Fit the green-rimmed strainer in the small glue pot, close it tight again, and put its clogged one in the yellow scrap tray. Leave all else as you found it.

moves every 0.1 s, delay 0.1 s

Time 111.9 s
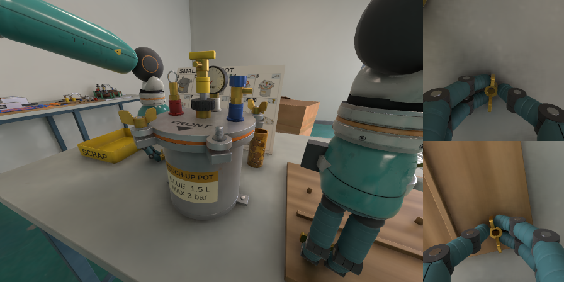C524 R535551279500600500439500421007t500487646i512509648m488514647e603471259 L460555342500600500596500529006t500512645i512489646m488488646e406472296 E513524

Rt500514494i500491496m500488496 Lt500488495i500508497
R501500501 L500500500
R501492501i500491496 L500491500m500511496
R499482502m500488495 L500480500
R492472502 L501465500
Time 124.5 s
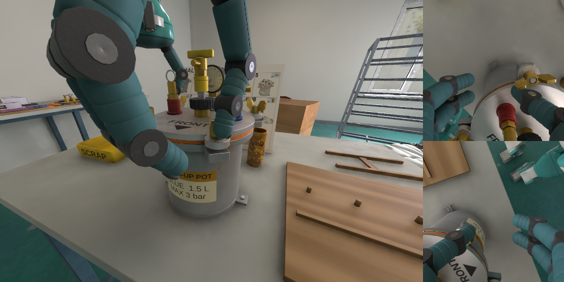C524 R497510274500600500434500424041t500472645i512530647m488530647e570445271 L471512321500600500586500551041t500527645i512470646m488470647e402449292 E513524

R503483502t500500499 L504480500t500511501
R502477501t500494501 L504470501500500500500t500512501
R504476500t500491502 L506464502500502500500t500510501i500499500e509482498
R511479498t500491502 L514463503500505500500
R520482495 L523467505500508500500
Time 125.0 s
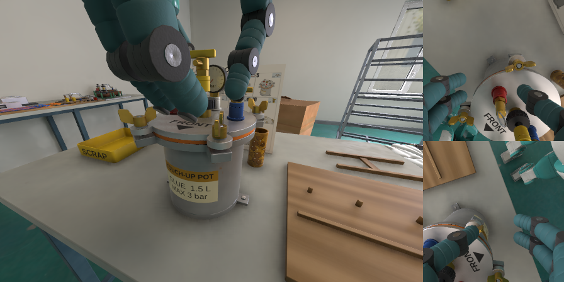C524 R500501275500600500435500424042t500473644i512532647m488532647e574441268 L474500321500600500586500551060t500538645i512460646m488461647e406444291 E513524

R534482493e531490483 L535472509500511500500
R544482490 L543477511500514500500
R551482488 L550486512500517500500
R554484487 L553496513500518500500
R555485487e547499462 L553506514501517500500
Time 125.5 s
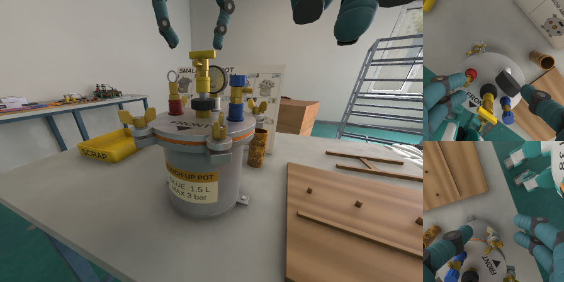C524 R518491270500600500435500424048t500467645i512532647m488532647e592438258 L493486326500600499595500531063t500541645i512460646m488461647e426440296 E513524

R554487487e544500458 L551515513501517500500
R549491488e538503459 L546525512501515500500
R542496489e530504463 L541533511501513499500
R532501492 L534542509500511499500
R521505495 L527549507500509499500
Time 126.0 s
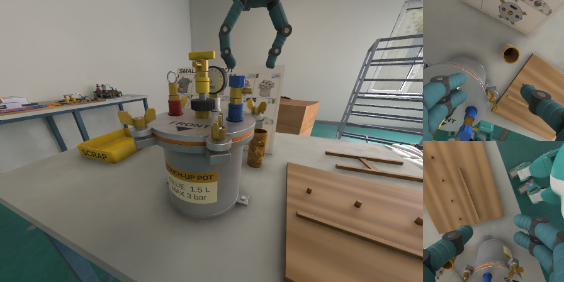C524 R546486264500600501435500424048t500467645i512532647m488532647e614439237 L519496333500600500600500501063t500541645i512460646m488461647e455447297 E513524

R510504498 L518551506501506499500
R503501500 L511551504501504500500
L506542501
L502530500
L500516500
